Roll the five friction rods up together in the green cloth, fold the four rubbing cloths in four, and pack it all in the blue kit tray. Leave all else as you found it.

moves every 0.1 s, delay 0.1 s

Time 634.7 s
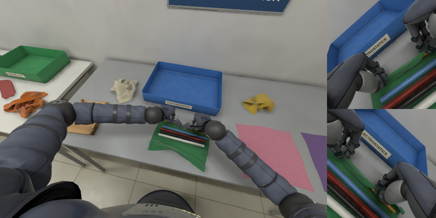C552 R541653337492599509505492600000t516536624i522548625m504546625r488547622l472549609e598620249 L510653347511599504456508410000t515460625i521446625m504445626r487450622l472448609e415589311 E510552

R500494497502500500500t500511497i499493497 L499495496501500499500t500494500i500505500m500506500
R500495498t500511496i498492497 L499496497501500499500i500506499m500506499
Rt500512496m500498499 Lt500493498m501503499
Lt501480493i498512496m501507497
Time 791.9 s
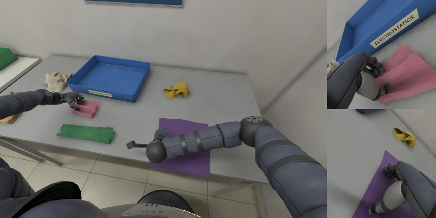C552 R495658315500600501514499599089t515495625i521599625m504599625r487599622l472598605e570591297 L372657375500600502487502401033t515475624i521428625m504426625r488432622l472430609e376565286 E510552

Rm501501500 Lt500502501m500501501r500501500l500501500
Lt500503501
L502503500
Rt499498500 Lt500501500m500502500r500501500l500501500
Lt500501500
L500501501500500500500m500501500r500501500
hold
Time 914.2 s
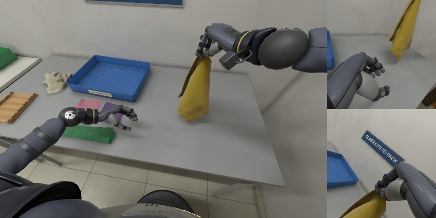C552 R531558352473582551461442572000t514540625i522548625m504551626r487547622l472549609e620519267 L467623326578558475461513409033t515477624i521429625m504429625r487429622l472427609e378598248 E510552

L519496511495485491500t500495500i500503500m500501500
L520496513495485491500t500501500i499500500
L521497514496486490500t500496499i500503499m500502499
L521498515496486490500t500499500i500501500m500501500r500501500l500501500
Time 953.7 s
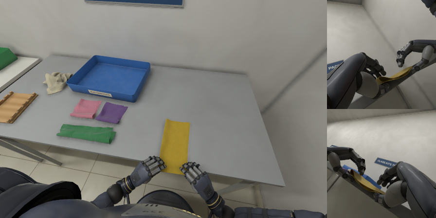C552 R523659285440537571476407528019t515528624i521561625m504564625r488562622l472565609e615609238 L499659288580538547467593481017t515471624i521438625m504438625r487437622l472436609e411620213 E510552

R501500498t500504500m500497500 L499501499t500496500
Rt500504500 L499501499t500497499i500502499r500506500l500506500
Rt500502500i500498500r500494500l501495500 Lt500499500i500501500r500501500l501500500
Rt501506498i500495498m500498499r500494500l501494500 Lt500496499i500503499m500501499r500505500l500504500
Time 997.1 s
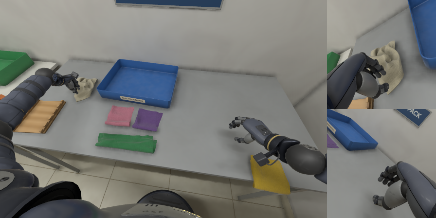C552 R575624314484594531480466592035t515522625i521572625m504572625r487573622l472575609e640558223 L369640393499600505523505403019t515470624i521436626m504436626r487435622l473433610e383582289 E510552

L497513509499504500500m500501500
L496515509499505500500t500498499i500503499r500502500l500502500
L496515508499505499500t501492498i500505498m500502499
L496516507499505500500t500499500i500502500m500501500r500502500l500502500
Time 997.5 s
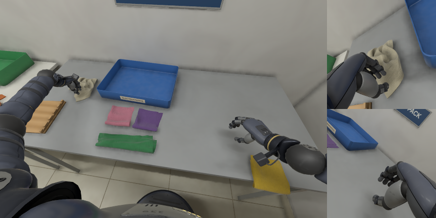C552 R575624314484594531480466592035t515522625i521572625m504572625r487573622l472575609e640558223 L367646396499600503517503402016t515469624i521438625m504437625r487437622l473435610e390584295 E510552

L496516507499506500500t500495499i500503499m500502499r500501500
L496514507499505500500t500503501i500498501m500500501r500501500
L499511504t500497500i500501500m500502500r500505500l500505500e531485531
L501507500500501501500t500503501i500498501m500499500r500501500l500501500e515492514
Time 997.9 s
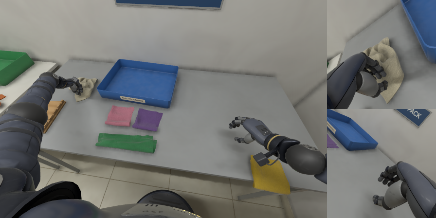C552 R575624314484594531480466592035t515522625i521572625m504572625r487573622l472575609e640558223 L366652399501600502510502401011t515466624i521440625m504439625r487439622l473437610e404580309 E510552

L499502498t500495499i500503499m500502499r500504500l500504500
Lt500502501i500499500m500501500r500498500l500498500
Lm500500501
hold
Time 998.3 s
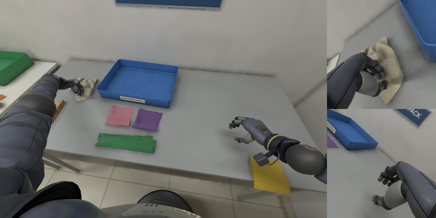C552 R575624314484594531480466592035t515522625i521572625m504572625r487573622l472575609e640558223 L366653399500600502509502400010t515465624i521441625m504440625r487441622l472439610e404580310 E510552

hold
hold
L500499500
hold
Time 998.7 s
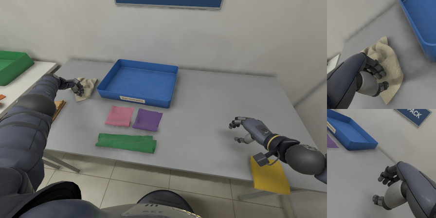C552 R575624314484594531480466592035t515522625i521572625m504572625r487573622l472575609e640558223 L366653399500600502509502400012t515467625i521439625m504439626r487439622l472437610e404580309 E510552

L500500500
hold
hold
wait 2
L501502499
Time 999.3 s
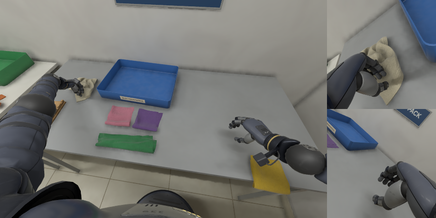C552 R575624314484594531480466592035t515522625i521572625m504572625r487573622l472575609e640558223 L366653399500600502509502400012t515467625i521439625m504439626r487439622l472437610e404580309 E510552

L501503499
hold
hold
Lm500500499
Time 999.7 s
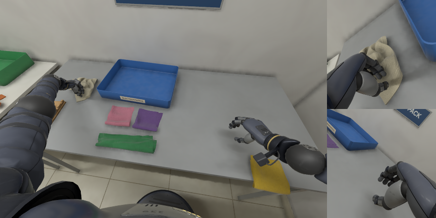C552 R575624314484594531480466592035t515522625i521572625m504572625r487573622l472575609e640558223 L366654398500600502509502400012t515467625i521439625m504439626r487439622l472437610e404581309 E510552

hold
hold
L500500501499497500500e500502498
L499500502499493500500e497504496
L499502502500489500500
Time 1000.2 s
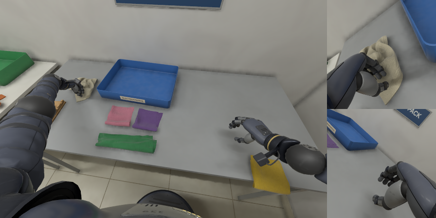C552 R575624314484594531480466592035t515522625i521572625m504572625r487573622l472575609e640558223 L366654399500600501514501401012t515467625i521439625m504439625r487439622l472437610e403581308 E510552

L499504502500487500500
L500506501500486500500
L500505501500486500500
L500505500500489500500
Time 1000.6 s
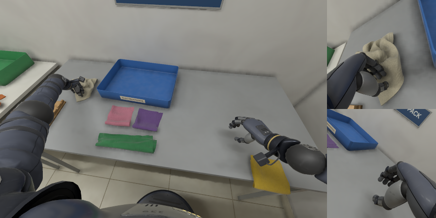C552 R575624314484594531480466592035t515522625i521572625m504572625r487573622l472575609e640558223 L366656399499600501534501406012t515467625i521439625m504439625r487439622l472437610e401584305 E510552

L500503500500493500500
L500502500
L500502500500499500500
hold
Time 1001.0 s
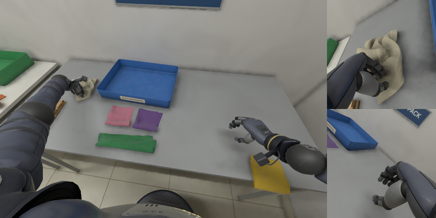C552 R575624314484594531480466592035t515522625i521572625m504572625r487573622l472575609e640558223 L366657400499600501540501408012t515467625i521440625m504439625r487439622l472437610e402584306 E510552

hold
Lm500500501
hold
Li500500501
L500503500t500500499
L500503499
L501503495
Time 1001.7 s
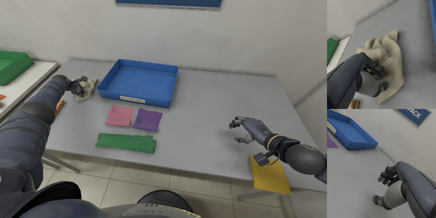C552 R575624314484594531480466592035t515522625i521572625m504572625r487573622l472575609e640558223 L366657400499600502540502408012t515467624i521440626m504440626r487439622l472437610e402584306 E510552

L502503490
L503503485
L503503484t500501501
L504504484i500500499
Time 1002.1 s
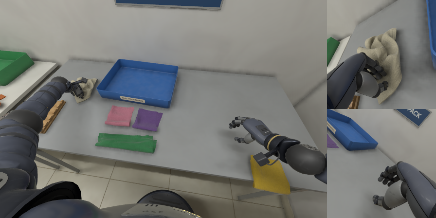C552 R575624314484594531480466592035t515522625i521572625m504572625r487573622l472575609e640558223 L367657395499600502540502408012t515466624i521439626m504440626r487439622l472437610e393586297 E510552

L504504483
L504504482
L504504482
L504504481t499503501m499500500
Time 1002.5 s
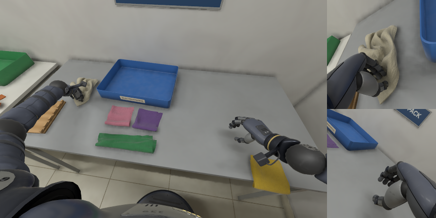C552 R575624314484594531480466592035t515522625i521572625m504572625r487573622l472575609e640558223 L369657388499600502540502408011t515465624i521439625m504440626r487439622l472437610e385586288 E510552

L505504480
L505505480
L506505479t500503501
L506505479t500504501i500501500m501499500
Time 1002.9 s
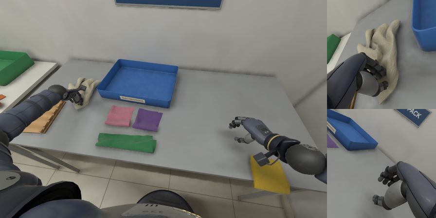C552 R575624314484594531480466592035t515522625i521572625m504572625r487573622l472575609e640558223 L371657380499600502540502408011t515465624i521439625m503440625r487439622l472437610e379583281 E510552

L506505478
L507505478t500505501
L508505478
L509505477t500505501
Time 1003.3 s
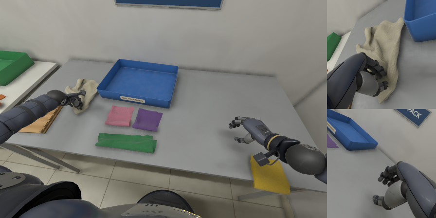C552 R575624314484594531480466592035t515522625i521572625m504572625r487573622l472575609e640558223 L374657372499600502540502408012t515466624i521439625m504439625r487439622l472437610e374579274 E510552

L509505477
L508505477t500505501
L508505477
L508505476
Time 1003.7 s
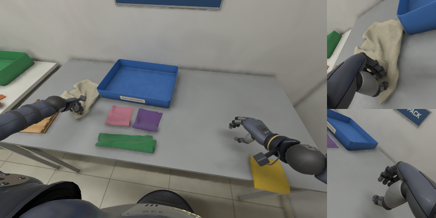C552 R575624314484594531480466592035t515522625i521572625m504572625r487573622l472575609e640558223 L378657363499600502540502408012t515467624i521439625m504439625r487439622l472437610e371574269 E510552

L507505476m500501500
L505505476
L504505476
L502505476i500501501
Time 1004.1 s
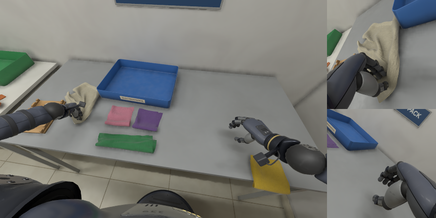C552 R575624314484594531480466592035t515522625i521572625m504572625r487573622l472575609e640558223 L380657354499600502540502408012t515467624i521440625m504440625r487439622l472437610e368567265 E510552

L501505476
L501505476
L501505476
L500505476
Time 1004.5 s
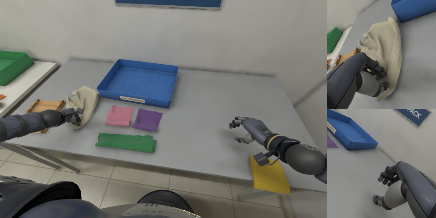C552 R575624314484594531480466592035t515522625i521572625m504572625r487573622l472575609e640558223 L381657344499600502540502408012t515467624i521440626m504440625r487439622l472437610e366559262 E510552

L500505476i500500499m499500501
L500505477
L500504477
L499504477m500499500
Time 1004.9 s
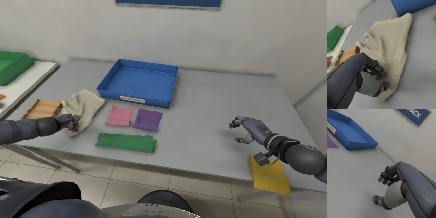C552 R575624314484594531480466592035t515522625i521572625m504572625r487573622l472575609e640558223 L381657335499600502540502408012t515467625i521440625m503440626r487439622l472437610e365552261 E510552

L499504477
L499504478
L499504479
L499504480
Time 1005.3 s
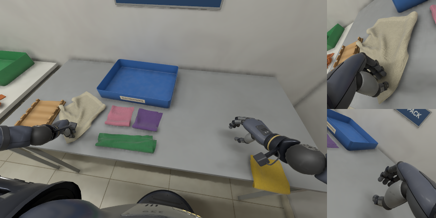C552 R575624314484594531480466592035t515522625i521572625m504572625r487573622l472575609e640558223 L381657327500600502540502408013t515467624i521439625m504440625r487439622l472437610e366546261 E510552

L498504480i499501499m501499500
L498504480t499503500
L498504481
L498503483
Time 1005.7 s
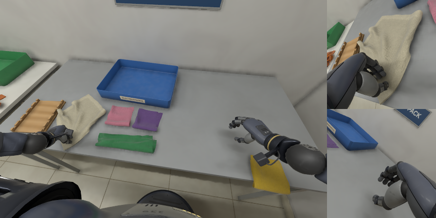C552 R575624314484594531480466592035t515522625i521572625m504572625r487573622l472575609e640558223 L381657319499600502540502408012t515467624i520440625m504439625r487439622l472437610e366542260 E510552

L498503483t500498500r500504500l500504500
L497503484t501490497i500503499m500502499
L498503486t501485495i500506498m500504498
Lt501487496i500506498m500504499
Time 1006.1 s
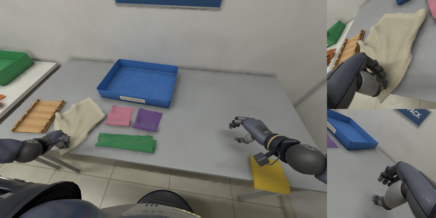C552 R575624314484594531480466592035t515522625i521572625m504572625r487573622l472575609e640558223 L380657313500600502540502408002t516458621i520442624m505441624r487443622l472441610e366539260 E510552

L499502497
Lt500497499r500501500l500501500
Lt500500501i500502500
Lt500502501i500501500m500500501r500501500
L499500499t500504501i500500501m500498501r500499500l500499500
L500498500t499510502i501496501m500495501r500494500l500495500
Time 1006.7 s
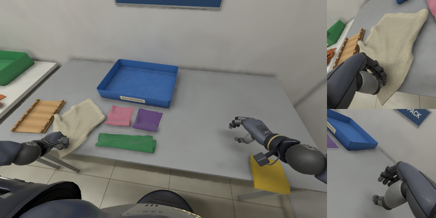C552 R575624314484594531480466592035t515522625i521572625m504572625r487573622l472575609e640558223 L380657312500600502540502408000t516456621i520443624m505443624r488445622l472442610e366539260 E510552

L500496501t499515503i501492501m499492501r500491500l500494500
L500495501t499511502i500493501m499494501l500493500
L500495501t500509501i500493501m500494501r500493500l500492500
L500496501
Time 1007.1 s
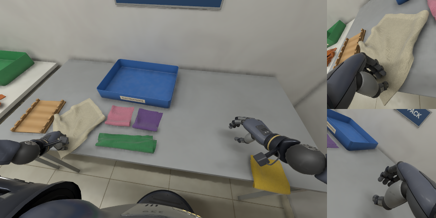C552 R575624314484594531480466592035t515522625i521572625m504572625r487573622l472575609e640558223 L380656312500600501540501408018t515469624i521436625m504436625r488436622l472435610e367537260 E510552

hold
L500499500t500502500
hold
hold
hold
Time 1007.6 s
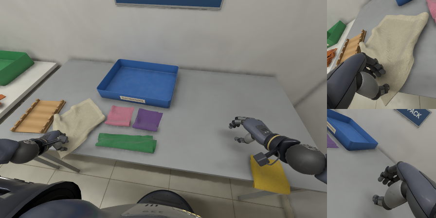C552 R575624314484594531480466592035t515522625i521572625m504572625r487573622l472575609e640558223 L380655312500600501540501408026t515474624i521433626m504433626r488432622l472430610e367536260 E510552

hold
L500496498503502501500i500499500m500499500r500499500l500499500
L500493497507505502500t500502501i500498500m500498500r500498500l500498500
L500490495510508503500r500498500
L500490493511510503500t500503500i500497500m500497500r500497500l500497500
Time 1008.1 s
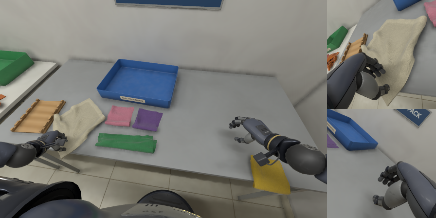C552 R575624314484594531480466592035t515522625i521572625m504572625r487573622l472575609e640558223 L380652311497599510533511406029t515475625i521431626m504431626r487430622l472429610e367535258 E510552

L500491492512511503500
L500493491512511503500t500502500i500498500m500498500r500498500l500498500
L500495491512511503500t500502500i500498500m500498500r500498500l500498500
L500498490513510503500t500503500i500498500m500498500r500498500l500497500
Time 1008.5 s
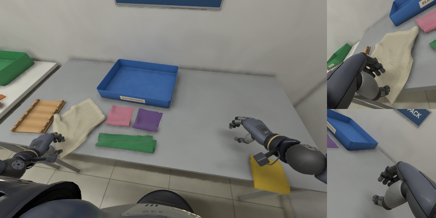C552 R575624314484594531480466592035t515522625i521572625m504572625r487573622l472575609e640558223 L380648308495596528517529406034t515478625i521428626m504428626r487428622l472426610e367535257 E510552

L500501489515507503500
L500503488516504502500t500502500i500498500m500498500r500498500l500498500
L500504486516503501500
L499505485516503501500t501502500i500498500m500498500r500498500l500498500
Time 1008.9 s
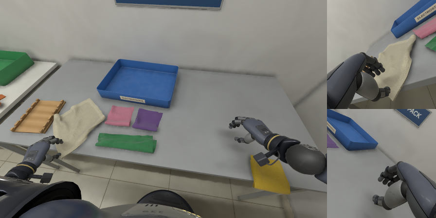C552 R575624314484594531480466592035t515522625i521572625m504572625r487573622l472575609e640558223 L380649304495586550508550414039t514480625i521426626m504426626r487425622l472423610e365544257 E510552

L499507485516503501500
L499509486516503501500t500502500i500498500m500498500r500498500l500498500
L499511486517503502500
L498514487517502502500t500502500m500498500
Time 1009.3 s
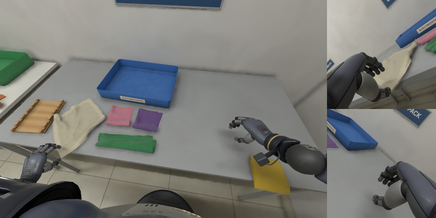C552 R575624314484594531480466592035t515522625i521572625m504572625r487573622l472575609e640558223 L380652298497571570503570429043t515482625i521424626m504424626r487423622l472421610e365560257 E510552

L498521488516500501500r500499500
L499527489514500500500
L499523492511500500500
L499515496507500501500
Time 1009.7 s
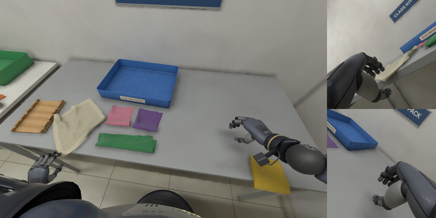C552 R575624314484594531480466592035t515522625i521572625m504572625r487573622l472575609e640558223 L379661294497555583502584445045t515483625i521423626m504423626r487423622l472421610e370580255 E510552

L500507498
L500502500500499500500
hold
L500500500
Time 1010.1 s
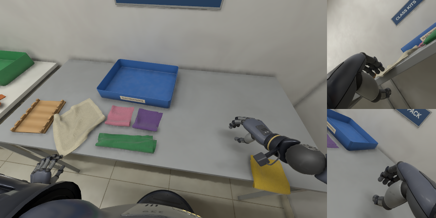C552 R575624314484594531480466592035t515522625i521572625m504572625r487573622l472575609e640558223 L379663294497553585502585447045t515483625i521423626m504423626r487422622l472421610e371583254 E510552

L500500501m500501500
L500499506
L500497512500501500500t500499500r500501500
L501496514
L501497514i500501500m500501500r500502500l500502500
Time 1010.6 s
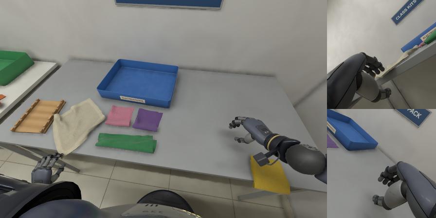C552 R575624314484594531480466592035t515522625i521572625m504572625r487573622l472575609e640558223 L379662297497553585502585447045t515483625i521423626m504423626r487423622l472421610e370582255 E510552

L501498512t500495499i500504499m500502499
L501498510t500497500i500503500m500503500r500503500
L501498510t500495500i500503500m500502500l500502500
L501499509t500498500i500502500m500503500r500503500
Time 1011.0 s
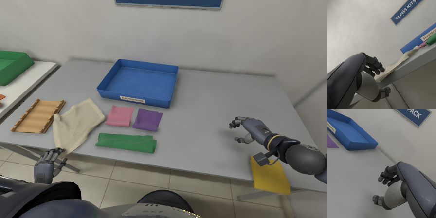C552 R575624314484594531480466592035t515522625i521572625m504572625r487573622l472575609e640558223 L379661302497553585502585447038t515480624i521427625m504426625r487425622l472423610e370580256 E510552

L500498505t500497500i500502500m500501500l501503500
Lt500492498i500505499m500503499r500504500l501504500
L500498500t500499500i500501500m500501500r500503500
L501498500t500496500i500503500m500502500r500504500l500504500
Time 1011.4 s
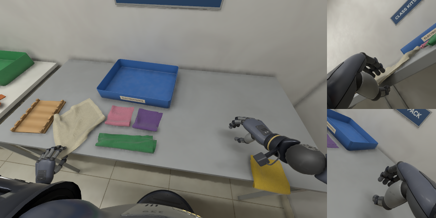C552 R575624314484594531480466592035t515522625i521572625m504572625r487573622l472575609e640558223 L379660304497553585502585447029t515474623i521431625m504428625r487429622l473427610e370580256 E510552

L500498499t500501501m500502500l500502500
L500498499t500499500i500501500m500501500r500503500l500504500
Lt500493498i500504499m500503499
L500499499t500497500i500504500m500504500r500503500l500503500
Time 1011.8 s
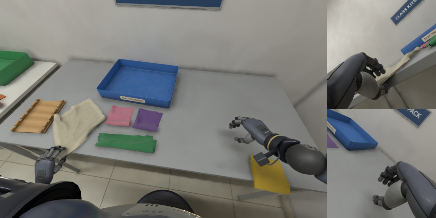C552 R575624314484594531480466592035t515522625i521572625m504572625r487573622l472575609e640558223 L380660304497553585502585447027t515473624i521432625m504430625r487433622l473431610e369579257 E510552

L500499499
L500499499t500500502i500503501m500504501r500503500l500503500
L500499499t500501500i500500501m500501500r500503500l500503500
L500499498t500496499i500503499m500501500r500505500l500505499
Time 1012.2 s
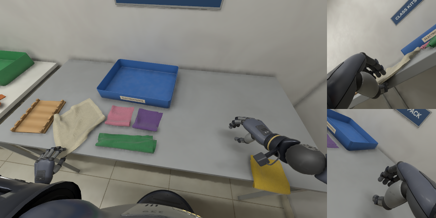C552 R575624314484594531480466592035t515522625i521572625m504572625r487573622l472575609e640558223 L380659304497553585502585447019t515470625i521437626m504435625r487436622l473434610e369579256 E510552

L500499498t500498500i500502500m500503500r500501500l500501499
L500499498t500496499i500504499m500501500r500504500l500504500
L500500498t500499500i500501500m500503500r500500499l500500501
L500500498t500497499i500502499m500501499r500504500l500504500
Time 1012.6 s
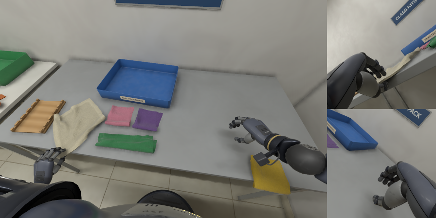C552 R575624314484594531480466592035t515522625i521572625m504572625r487573622l472575609e640558223 L380659303497553585502585447013t515467624i521440625m504437625r487440622l472438609e369578256 E510552

Lt500492498i500504499m500503499
Lt500499500i499500500m500501500
Lt500497499i500502500m500501500l500501500
Lt500501502i500502501m500503501r500506500l500505500
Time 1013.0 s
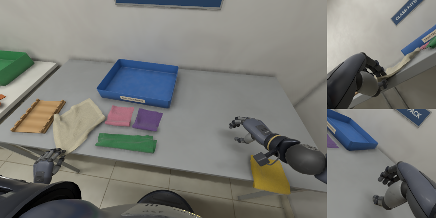C552 R575624314484594531480466592035t515522625i521572625m504572625r487573622l472575609e640558223 L380659302497553585502585447007t515463623i521442625m504439625r487443622l472441609e369578256 E510552

Lm500504501
Lt500499501i500504500m500504500r500506500l500505500
Lt500496500i500505500m500505500r500506499l500505500
Lt500495500i500505500m500505500l500505500
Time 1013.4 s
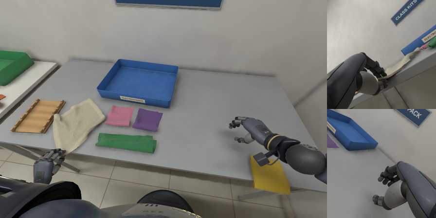C552 R575624314484594531480466592035t515522625i521572625m504572625r487573622l472575609e640558223 L380659302497553585502585447004t515463624i521444626m504443625r487450622l472447609e369578256 E510552

Lt500495500i500506499m500505500
Lt500492499i500508498m500506499
Lt500493499i500503499m500506499
Lt500493498i499505498m500502499
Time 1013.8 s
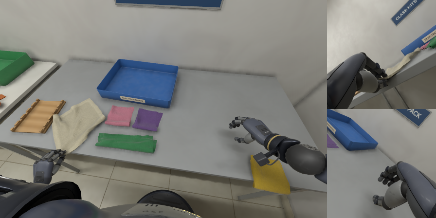C552 R575624314484594531480466592035t515522625i521572625m504572625r487573622l472575609e640558223 L380659302497553585502585447000t516462626i522446627m504448626r487454621l472451609e369578256 E510552

Lt500485495i499509497m500504498
Lt501479493i499513496m500505497
Lt501477491i499514495m500506497
L500501500
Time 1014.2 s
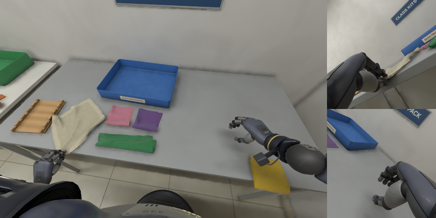C552 R575624314484594531480466592035t515522625i521572625m504572625r487573622l472575609e640558223 L380659302497553585502585447000t516461626i522446627m504448626r487454621l472451609e369578256 E510552

Lm501506497
Lt501479492
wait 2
L501490505497499500500
L502478511494497499500
